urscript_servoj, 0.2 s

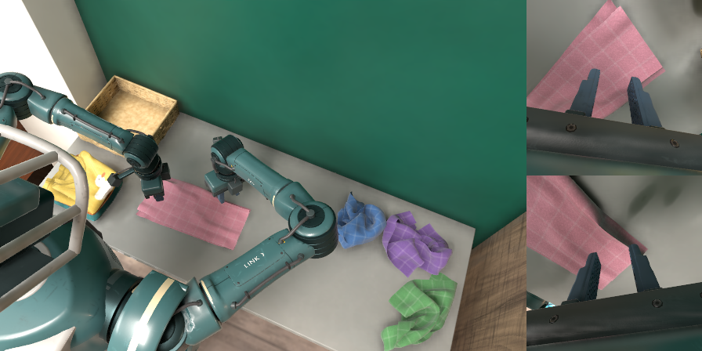R joints 97 37 -113 102 -86 72 7, 444 -155 862, -4 0 -100, 83 -56 -3, 36. L joints 89 20 -103 109 83 -78 36, 378 22 865, 4 0 -100, 81 58 3, 35. Torso joints 370. Base. Camera -14 -397 1911, 46 15 -88, 39 -92 5
servoj([1.6945, 0.6409, -1.9705, 1.7805, -1.5060, 1.2515, 0.1308]) # right
rq_move(172) # right
servoj([1.5599, 0.3435, -1.7950, 1.8993, 1.4483, -1.3585, 0.6248]) # left
rq_move(173) # left
set_torso([0.370])
set_base([0.000, 0.000, 0.0000])

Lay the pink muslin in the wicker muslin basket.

servoj([1.6916, 0.6062, -1.9634, 1.7652, -1.5012, 1.2576, 0.2849]) # right
servoj([1.5479, 0.3164, -1.7852, 1.9145, 1.4350, -1.3671, 0.8037]) # left
